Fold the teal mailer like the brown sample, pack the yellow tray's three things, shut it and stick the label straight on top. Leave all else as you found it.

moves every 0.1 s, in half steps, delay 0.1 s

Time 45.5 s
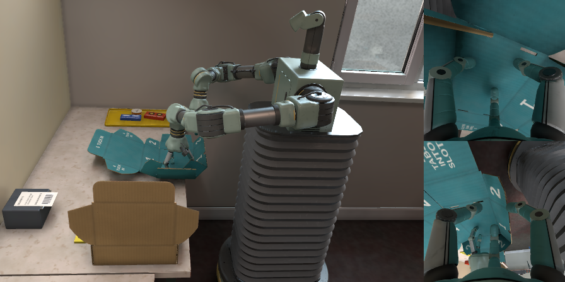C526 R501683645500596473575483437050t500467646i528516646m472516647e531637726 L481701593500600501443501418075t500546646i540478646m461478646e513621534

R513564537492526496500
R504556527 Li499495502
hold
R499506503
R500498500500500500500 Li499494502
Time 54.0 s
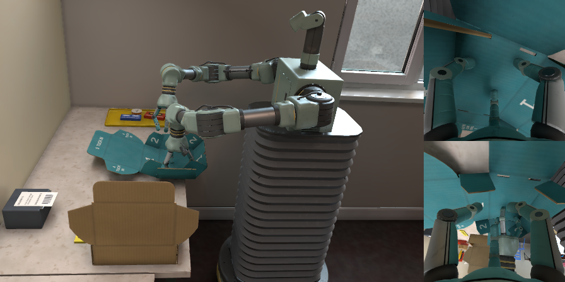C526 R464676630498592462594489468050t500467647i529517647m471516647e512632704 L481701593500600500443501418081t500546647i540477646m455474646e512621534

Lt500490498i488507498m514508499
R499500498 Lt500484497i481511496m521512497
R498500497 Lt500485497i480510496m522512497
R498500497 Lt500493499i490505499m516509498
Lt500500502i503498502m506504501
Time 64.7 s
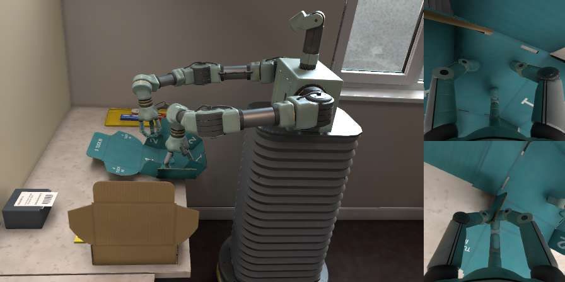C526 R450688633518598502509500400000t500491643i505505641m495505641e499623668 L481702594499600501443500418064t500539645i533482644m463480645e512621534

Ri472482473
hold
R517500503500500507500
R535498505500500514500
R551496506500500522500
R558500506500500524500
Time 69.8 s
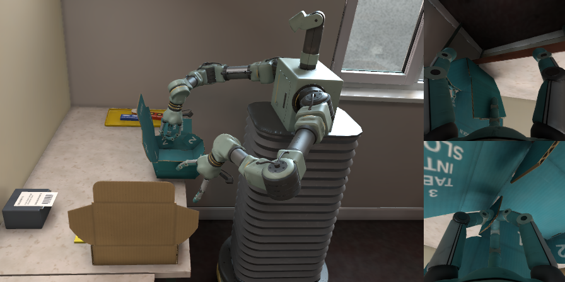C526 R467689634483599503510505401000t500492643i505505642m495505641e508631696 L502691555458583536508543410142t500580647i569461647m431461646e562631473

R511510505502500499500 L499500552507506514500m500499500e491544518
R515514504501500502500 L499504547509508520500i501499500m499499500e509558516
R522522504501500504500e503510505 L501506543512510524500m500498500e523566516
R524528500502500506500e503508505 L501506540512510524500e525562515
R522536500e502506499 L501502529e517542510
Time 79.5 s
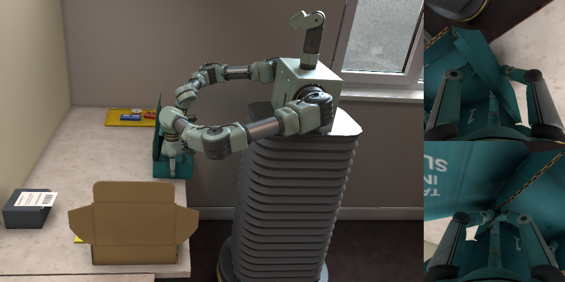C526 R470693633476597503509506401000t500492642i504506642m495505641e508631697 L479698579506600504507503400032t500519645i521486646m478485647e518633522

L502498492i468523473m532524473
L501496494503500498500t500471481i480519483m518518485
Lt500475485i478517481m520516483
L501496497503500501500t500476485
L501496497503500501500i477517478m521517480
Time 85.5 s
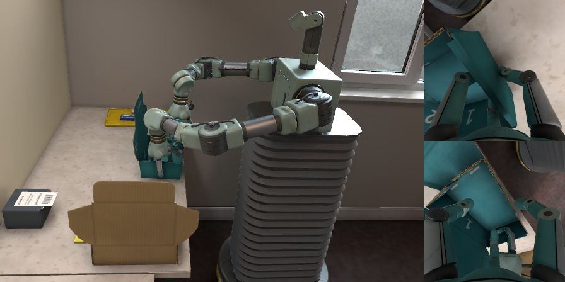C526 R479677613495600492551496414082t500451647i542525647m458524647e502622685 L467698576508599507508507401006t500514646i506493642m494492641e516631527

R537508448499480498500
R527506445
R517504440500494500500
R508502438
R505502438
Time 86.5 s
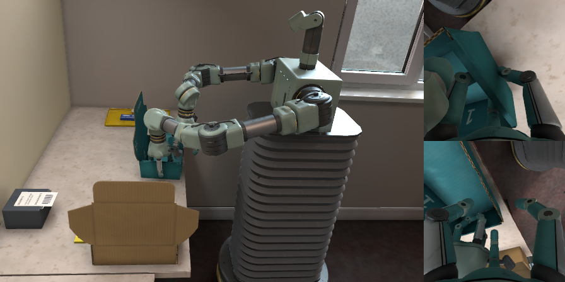C526 R487680588497600491561495421082t500451647i542525647m458524647e499624662 L467698576508599507508507401006t500514646i506493642m494492641e516631527

R501516502
R501518504
R502520506
R501522509
R502528510
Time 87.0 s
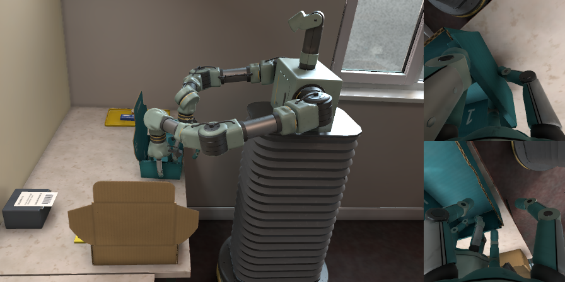C526 R487684587497600491561495421082t500451647i542525647m458525646e500626662 L467698576508599507508507401006t500513646i506493642m494492641e516631527

R502534513502500499500
R502542513
R502548513m502497502
R504554512m503495503
R504552512m504493505
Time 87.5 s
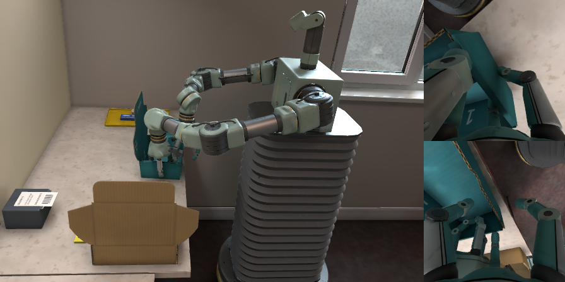C526 R486686588494599486562492422085t500451647i542525647m455529643e500629666 L468698576508599507508507401007t500513646i506492642m493492642e516631527

Rm505491506
Rm508489507
Rm511486506 Li499505499m504506496
Rm517482505 Lt500492496m501504500
Rm521475504
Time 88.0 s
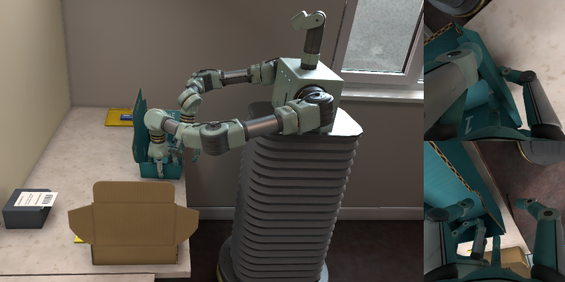C526 R486687588493598483563491423095t500451647i542525647m445539645e501632668 L468698575508599507508506401006t500515647i506494642m493493641e516631527

Rm525472503
Rm528469502
Rm531467501
Rm533468499 Li497503498m501503499
Rm534466497 Lt500492497
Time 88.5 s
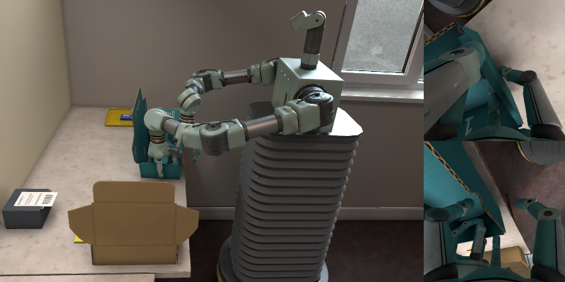C526 R486687588493598482563490423093t500451647i542525647m446537646e501632668 L468698576508599507508507401006t500515647i506494642m493494642e516631527

Rm534466496 Lm501503498
Rm533467495 Li498505498m502504498
R505544514m530471495 Lt500492497i496507497m504507497
R504540517
R504536519
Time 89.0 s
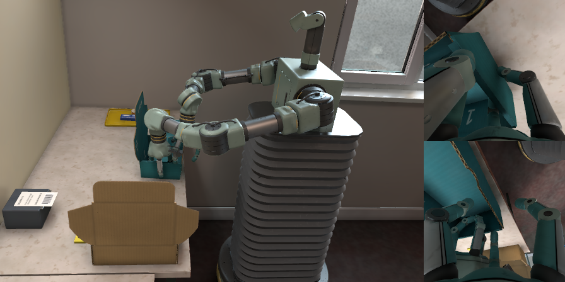C526 R486686588492598482564491424084t500451647i542525647m454526646e501631668 L468698576508599507507507401007t500513646i506492643m493492643e516631527

R503532522
R503528522
R503526522 L502500499
R503524522
hold
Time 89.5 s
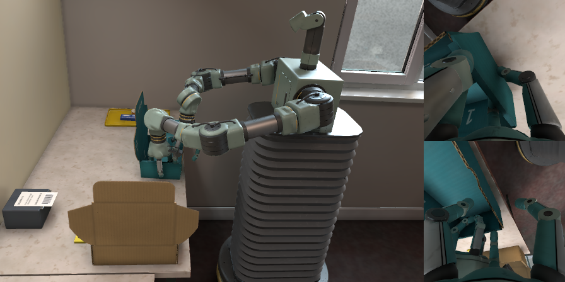C526 R486686588494598484564492423085t500451647i542525647m454526647e501630667 L468698576508599508507507401007t500513646i506492643m493492643e516631527

Rm530473493
hold
hold
R503528518523506491500m531473492
R501530516532506490500m532473492
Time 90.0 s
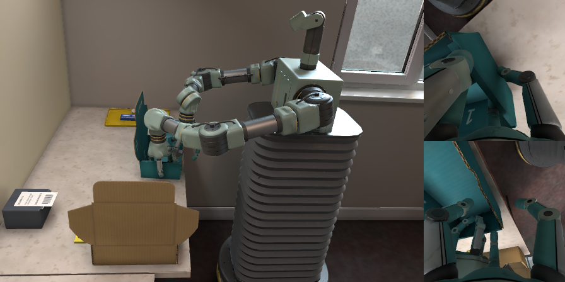C526 R486685588494599485564492423085t500451647i542525647m454526647e500630667 L468698576508599508507507401007t500513646i506492643m493492643e516631527

R503534515539506490500m532473491
R503540518541506489500
hold
R505544525528506491500
Rm529475494 Li496509496m505507496
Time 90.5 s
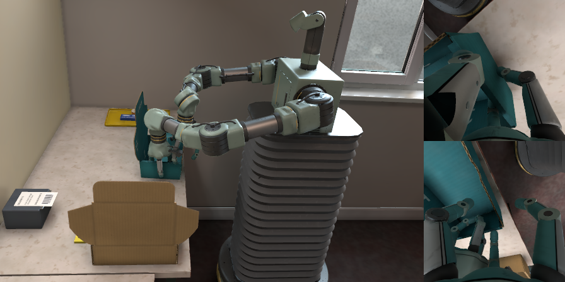C526 R486684587495600498564501423082t500451647i542525647m457524644e499624658 L468698576508599508507507401007t500512646i506492643m493491643e516631527

Rm528475495
Rm528476496
R507542527519508489500m527476496 Lt500490496i492511493m508510493
R508520519509508492500m527476497 Lt500480489i481518482m520516483
R508496509497506495500m527476497 Lt500470479i471523468m529522469
R506478513492504496500m527477496
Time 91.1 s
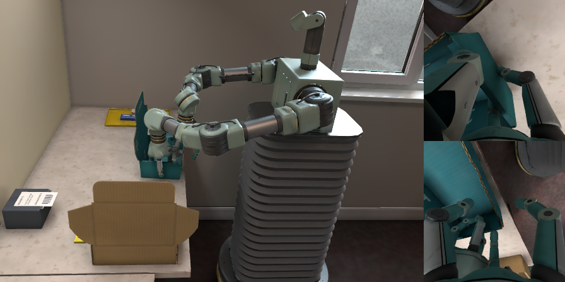C526 R486684587496600496563500422081t500451647i542525647m458522646e499624660 L468698576508599508507507401005t500511646i505492643m494492642e516631527

R503464522491504497500t500498500i502501500m520484496 Lt500470480i471524468m529522469
R501460558m505498499 Lt500470479m529520471
R499468593497504499500m483517503 Li474525469
R487474618498510497500m478520503
R476476624494520495500m481516502
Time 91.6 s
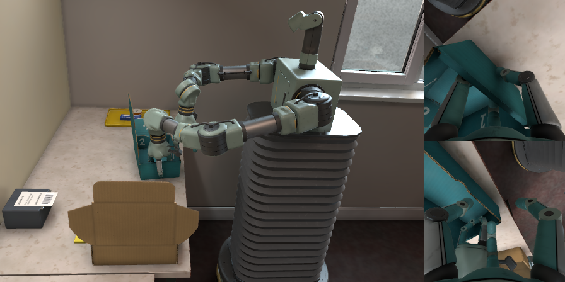C526 R486678596496599490561495421069t500450647i544525647m475509645e500623671 L467698576508599507508507401004t500511646i503492642m493493642e516631527

R466474612490530490500m489509500
R460474601488538489500
R457472593486540487500
R457472593485540489500
R460472601482540488500
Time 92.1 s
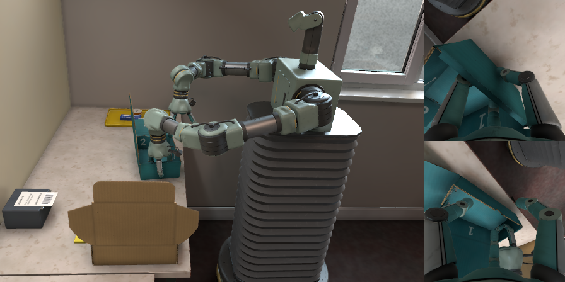C526 R479673620500599483541484410085t500449647i544525647m456525647e506622695 L467698576508599507508506401004t500511646i503492642m493493642e516631526

R463474611480538489500
R464476620478536489500
R466478623476534490500 Li475526469
R471488627473526489500
R477500628473518492500
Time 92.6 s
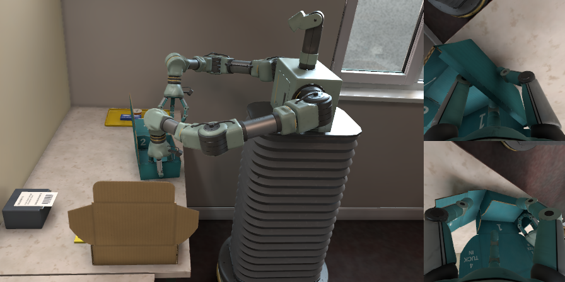C526 R470667645501594467511467406086t500449647i544525647m456526647e517624715 L467698576508599507508506401004t500511646i503492642m493493642e516631526

R481516627471508496500
R486532620472504498500
R490564587480500499500
R497588551488500501500
R501574519
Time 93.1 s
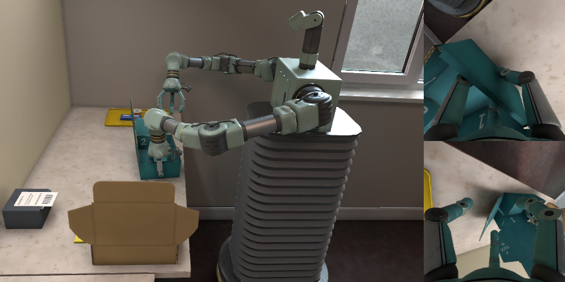C526 R465672672502585447503447415086t500449647i544525647m456526647e531627728 L468698576508599507508506401004t500512646i503492642m493494642e516631526

hold
R502506499500500500500
R502498496
Lt499469478i475527469
hold
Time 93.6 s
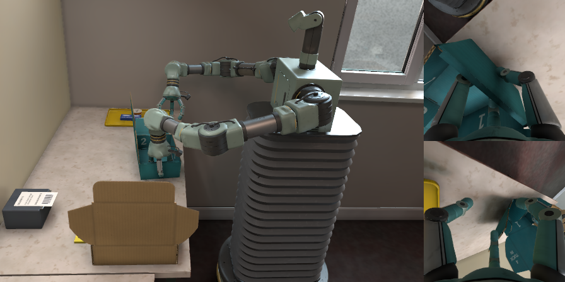C526 R465682675502584445503445417086t500449647i544525647m456526647e532632728 L468698576508599507508506401004t500511646i503492642m493493642e516631526

hold
R503494498
R504494495
hold
hold
hold
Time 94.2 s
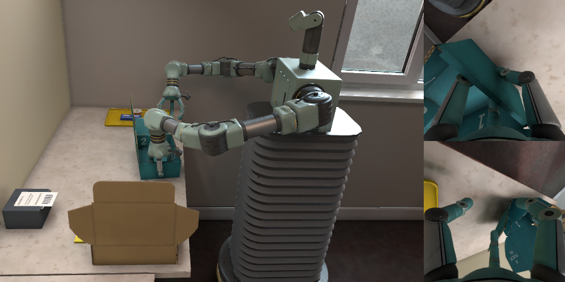C526 R465682675502584445503445416086t500449647i544525647m456526647e532632728 L468698576508599507508506401004t500511646i503492642m493493642e516631526

R475502493503492501500
R449508487506484501500 Lt499469478i476528469
R431512482508480502500 Lt499469478
R429512481508480502500 Lt499469478
R431512482508480502500 Lt499469478
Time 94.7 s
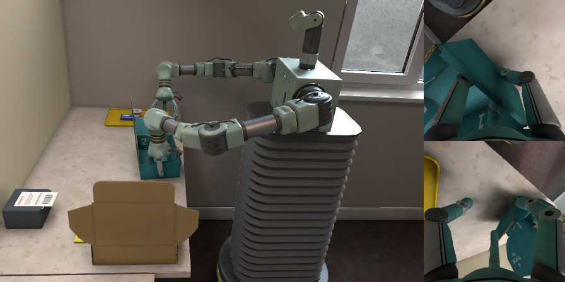C526 R456684673507585448511448415086t500449647i544525647m456526647e523631720 L468698576508599507508506401004t500512646i503492642m493494642e516631526

R434510482508480502500 Lt499468478
R449508469507484503500 Lt499468478
R471504455507488503500 Lt499468478
R494496446501492502500 Lt499468478
R508484445493496500500 Lt499468478
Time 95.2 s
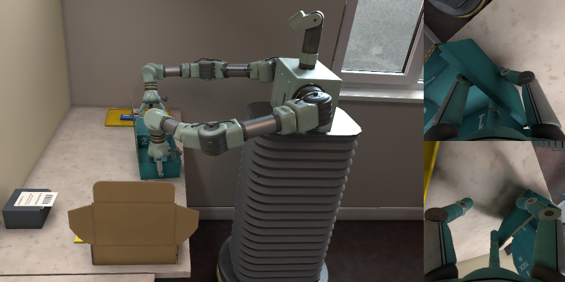C526 R444687666513588453522452415086t500449647i544525647m456526647e508627699 L468698576508599507508506401004t500512646i503492642m493494642e516631526

R515474448489500498500 Lt499468478i477528470
R518472449489500498500 Lt498468478
R520474447492500498500 Lt498468478
R520476445494500499500 Lt498468478
R522478441493500497500 Lt498468478
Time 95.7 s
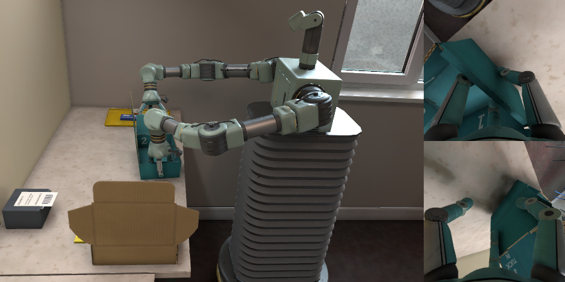C526 R447682653514584447522446419086t500449647i544525647m456525647e508628699 L467698576508599507508506401004t500512646i503492642m493494642e516631526

R522480434489500495500 Lt498468478
R524488430487500495500 Lt498468478i477529470
R525494427488500496500 Lt498468478
R526502426494500499500 Lt498468477
R524508425504500502500t500501500i499500500m501500500 Lt498468477
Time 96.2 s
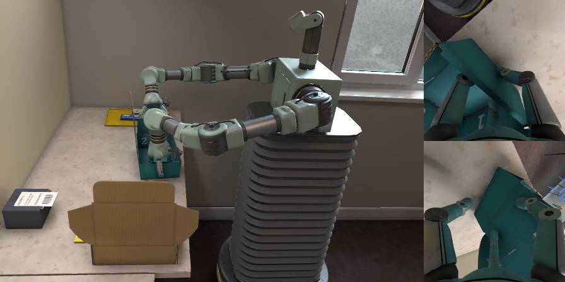C526 R451679640516579441521439423085t500449647i544525647m456525646e509631698 L467698576508599507508507401004t500512646i503493642m493494642e516631526

R523518431518500505500i499500500 Lt499468477i473521471
R520524437530500508500t500502500i497500500m502501501 Lt499467477
R517526451537498511500t500504500i494497500m506499500 Lt499468478m529519472
R514524464540498511500t500511498i486492498m515494498 Lt499468478
R510518479530500508500t500501500i500499500m500501500 Lt499468477
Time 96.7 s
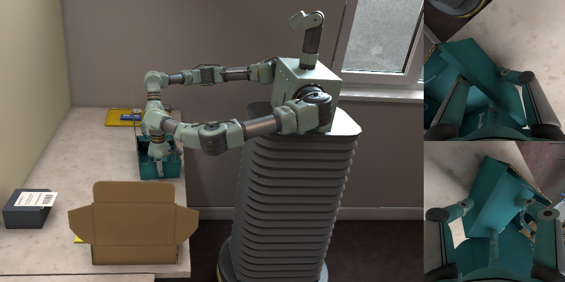C526 R454684627512589456523454414078t500452647i540524647m459523646e507632693 L468698576508599507508506401004t500512646i503492642m493494642e516631526

R505508489518500505500 Lt499468477
R503502498t500496501i507504501m492504501 Lt499468477
Ri506503501m497502501 Lt499468478
Lt499468478
Ri503501500 Lt499468478
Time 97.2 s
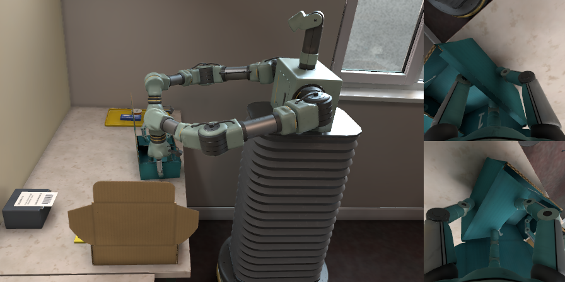C526 R455686625509594466524465410080t500452647i542525647m459524647e505630689 L468698576508599507508506400004t500512646i503492642m493494642e516631526

R503502498504500502500t500502500i499499500m501498500 Lt499468478
R508510494518502505500t500506499i493496499m506496499 Lt499468477
R510520490533504509500t500511498i486492498m513492498 Lt499468477
R506528488540502511500t500501500i498499500m500499500 Lt499468478
R502534489538502510500t500501500i499500500m500499500 Lt499468478
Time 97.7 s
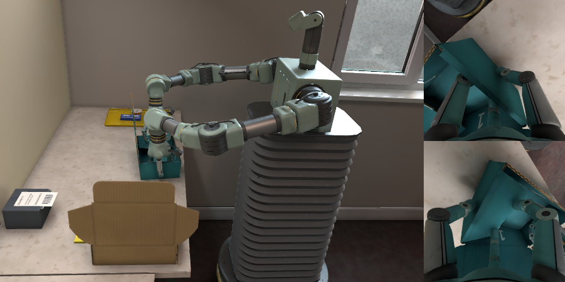C526 R455688625505597478524477406068t500456646i536521646m466521646e504629687 L467698576508599507508506400004t500512646i503492642m493494642e516631526

R500534493530500508500t500507499i493496499m506496499 Lt499468478
R497530499521500505500t500515498i483490496m517490496 Lt499468477
R498524504512500504500t500525493i472483489m528483489 Lt499468477
R497522502507500500500t500531490i467480483m533480483 Lt499468477
R497520499t500523493i482488491m519488490 Lt499468477
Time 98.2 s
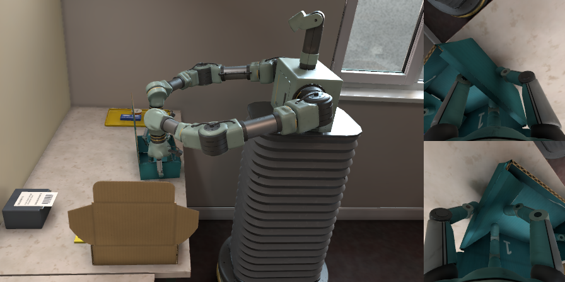C526 R454694626500600497524497403035t500464644i517511640m483511641e502627679 L468698576508599507508506400004t500512646i503492642m493494642e516631527

R499516496t500519496i494496499m506495499 Lt499468477
R503516493497498499500t500509500i507504507m493503507 Lt499468477
R501516494t500506501i509505507m491505507 Lt499468477
R501518494t500502501i512506506m488506506 Lt499468477
R501516497t500477505i501500503m498499503 Lt499468477
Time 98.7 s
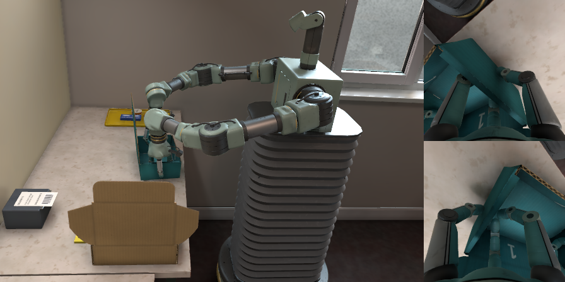C526 R453695627500600499523499403025t500472643i514509642m487509642e502627679 L468698576508599507508506400004t500512646i503492642m493494642e516631527

R499516498t500486504i483489491m516489491 Lt499468477
R498510504t500505498i468481476m531481476 Lt499468477
R498502508500500500500t500521494i472483476m528483476 Lt499468478
R499498513502500499500t500517494i481490485m518490486 Lt499468478
R497498514501500497500t500526489i467483476m532483477 Lt499469478
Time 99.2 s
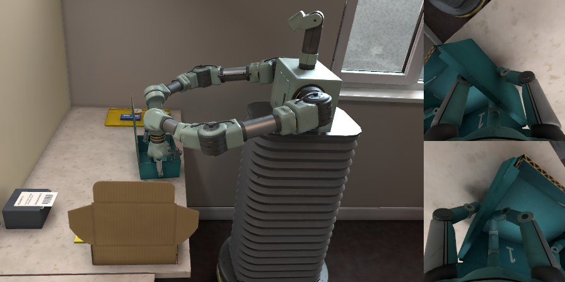C526 R453698627501600498525498403015t500465646i505501638m495501637e502629678 L467698577508599507508507401004t500511646i503491642m493493642e516631527

R497498514501500494500i467483475 Lt499469478
R496500515501500494500t500526489i466482473m533482474 Lt499469479m530520471
R494502516503500493500t500528487i463480465m536480466 Lt499470479
R494502516503500493500t500529486i461479462m538479463 Lt499469478
R497502517503502493500i460478461m538478462 Lt499470479
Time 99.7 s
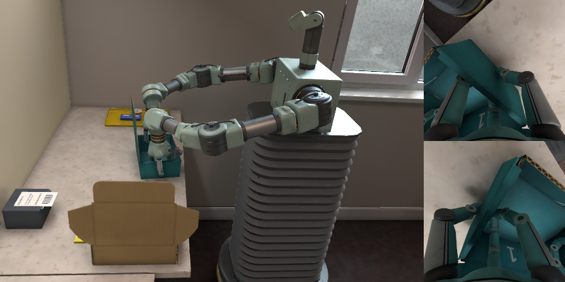C526 R452697628506600497525495403012t500467645i506501645m497501644e501628676 L467698577508599508507507401005t500510646i503491642m493492643e516631527

R497502517t500529486i459479459m539478460 Lt499470478
R497502514502500496500t500527487i458480458 Lt499470478
R498500511t500526488i457483458m540483460 Lt499470478
R500498507501500497500 Lt499470478
R501496509i457485457m540485459 Lt499470478
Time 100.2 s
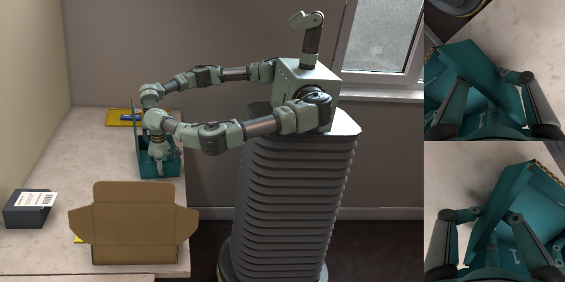C526 R452698630510599496525494403011t500475643i505494646m497494645e501628675 L467698577508599508507507401005t500510646i503491642m493492643e516631527

R501496509500500500500t500524488 Lt499470478
R500496510498500501500t500524487 Lt499470478
Ri457484456m541484458 Lt499470478
R500498507500502500500 Lt499470478
R500498507500502500500 Lt499470478
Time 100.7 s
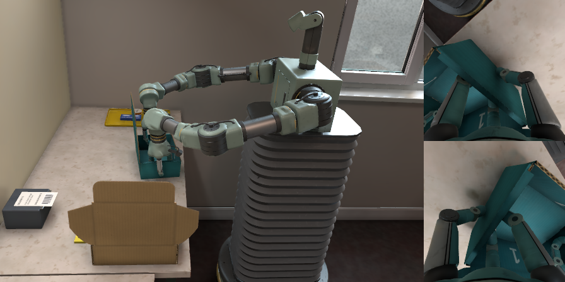C526 R452698630510599495525493403010t500475643i505494646m497494645e501628676 L467698577508599508507507401005t500510646i503491642m493492643e516631527

Rm541484457 Lt499470478
Rt500524487i457484455 Lt499470478
Lt499470478
Lt499470478
Lt499470478
Rt500521490i459485461m538485463 L500498493t499473482i476522475m527519475
R497498507503504501500t500515494i464488471m533488472 L492500491500498500500t499478486i482518482m521516482
R496498505503510501500t500510496i469491478m528491479 L479500490500496500500t499482490i487516488m516513488
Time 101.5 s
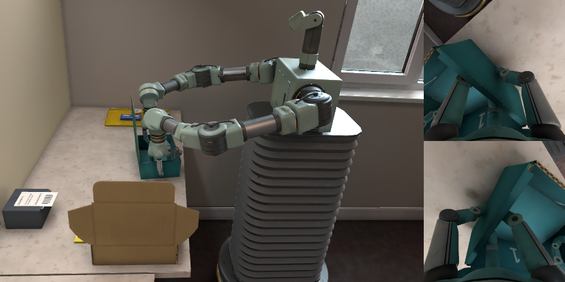C526 R452698630510599494524492403010t500475644i505494646m497494645e501628676 L467698577508599508507507401005t500511646i503491642m493493643e516631527

R492500503501516502500t500507497i472493482m525493483 L460502489t499486493i490514491m513511491
R490502500500520500500t500506498i475494484m523494486 L452502490500494500500t499488495i492513493m511510493
R491502497500518500500t500504498i477495486m521495487 L454502490t499489495i493511494m509508494
R493502497500514500500i478496487m520496488 L464504493t499492496i495507496m506506496
Rt500504499i479497488m519497489 L478504493499498503500t500497499i498501499m501501499
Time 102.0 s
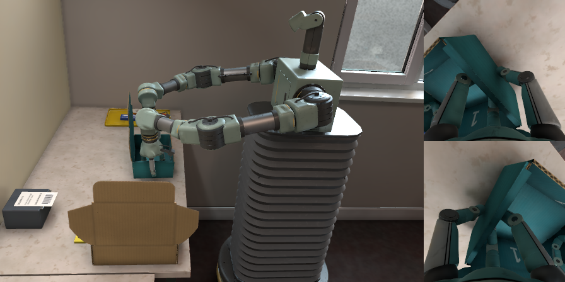C526 R449698629509599494512492401012t500473644i506495647m496495646e501629674 L459698576509599508511507401006t500513647i505492643m494492643e514630536

Rt500503499 Lt500500499i500499500m499499500
Ri480497489m518497490 L499504498t500502499i501498499m497499500
Lt500503499i502498499m496499500
Rt500503499 Lt500507500i504498500m494498501
Rm517498490 Lt500511500i509498502m487496503
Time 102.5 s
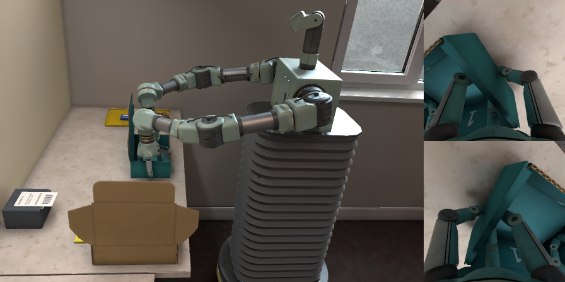C526 R449698629509599493510493401012t500473645i506495647m496495646e501629674 L457699576508599508511507401012t500515646i507489643m492490643e514630536

Ri481498490m517498491 Lt500508501i511499503m485496504
Lt500504500m490498502
Rt500502499 Li506500501m497500501
Li503500501
Li502500501
